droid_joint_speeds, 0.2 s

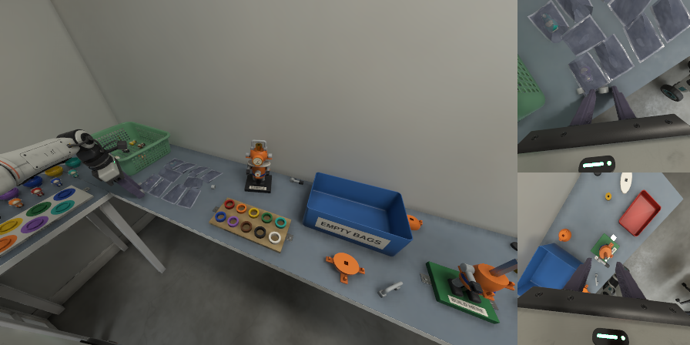R joints 133 72 -118 93 -77 102 90, 421 -450 252, 0 0 -100, -94 -34 0, 58. L joints 74 64 -86 43 -75 71 -61, 513 602 19, 19 -14 -97, -59 -80 0, 40. Torso joints 347. Base. Head 13 40. Camera 153 19 525, 75 17 -64, 23 -97 0

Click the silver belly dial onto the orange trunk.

[0.00, 0.00, 0.00, 0.00, 0.00, 0.00, 0.00, 0.55, 0.00, 0.00, 0.00, 0.00, 0.00, 0.00, 0.00, 0.91, 0.000, 0.000, 0.000, 0.00, 0.00, 0.00]
